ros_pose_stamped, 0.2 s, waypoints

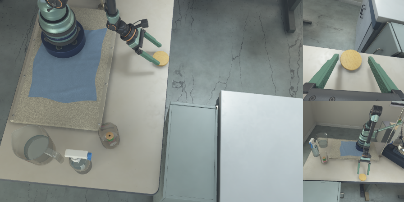R 397 -42 53, 74 -8 -67, -1 -99 11, 80. Camera 383 -712 1166, 1 38 -92, 99 9 5
pose: {position: {x: 0.3969, y: -0.0416, z: 0.0533}, orientation: {x: 0.913, y: 0.018, z: 0.405, w: 0.050}}
gripper: {position: 0.0800}

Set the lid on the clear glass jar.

pose: {position: {x: 0.3996, y: -0.0398, z: 0.0518}, orientation: {x: 0.908, y: 0.020, z: 0.415, w: 0.050}}
